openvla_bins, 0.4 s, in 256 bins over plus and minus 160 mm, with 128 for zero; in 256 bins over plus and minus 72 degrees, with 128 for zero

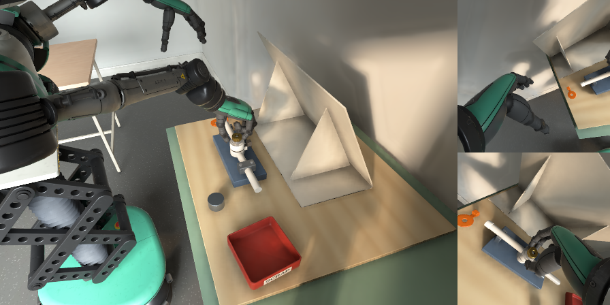R 17 -45 700, 3 74 67, 91 -30 29, 31, tips 15 24 125, 24 69 126, 6 70 126, -10 41 64, -21 39 58. L -127 -309 754, 4 74 67, -89 34 -31, 96, tips 15 12 123, 21 -106 124, 4 -106 125, -13 -107 122, -28 -104 102. Camera 533, -5 -74 -67

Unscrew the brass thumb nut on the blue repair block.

130 127 129 131 187 181 82 128 128 128 128 128 128 128 128 128 128 128 129 128 128 128 128 128 128 128 128 128 255 128 128 128 128 128 128 128 128 128 128 128 128 128 128 128
